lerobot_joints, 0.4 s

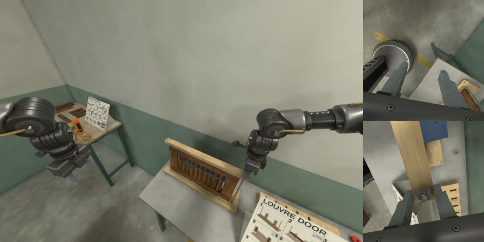R joints 111 49 -124 122 -69 3 106, 436 -347 316, 0 -1 -100, 79 -61 0, 35. L joints 119 49 -121 118 -74 12 -133, 459 351 384, 0 0 -100, 94 -33 0, 54. Torso joints 941. Base. Camera 138 -9 836, 82 -9 -56, -11 -99 0
{"right_j1.pos": 111.3, "right_j2.pos": 49.5, "right_j3.pos": -124.0, "right_j4.pos": 122.0, "right_j5.pos": -68.7, "right_j6.pos": 2.6, "right_j7.pos": 106.5, "right_grip.pos": 32, "left_j1.pos": 119.0, "left_j2.pos": 49.2, "left_j3.pos": -120.6, "left_j4.pos": 118.3, "left_j5.pos": -74.4, "left_j6.pos": 12.4, "left_j7.pos": -133.5, "left_grip.pos": 49, "t1.pos": 941.3, "forward.pos": 0.0, "left.pos": 0.0, "turn_left.pos": 0.0}

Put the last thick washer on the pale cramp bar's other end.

{"right_j1.pos": 112.1, "right_j2.pos": 49.5, "right_j3.pos": -123.7, "right_j4.pos": 122.2, "right_j5.pos": -69.2, "right_j6.pos": 3.4, "right_j7.pos": 106.7, "right_grip.pos": 42, "left_j1.pos": 119.0, "left_j2.pos": 49.2, "left_j3.pos": -120.7, "left_j4.pos": 118.3, "left_j5.pos": -74.4, "left_j6.pos": 12.4, "left_j7.pos": -133.5, "left_grip.pos": 49, "t1.pos": 941.4, "forward.pos": 0.0, "left.pos": 0.0, "turn_left.pos": 0.0}
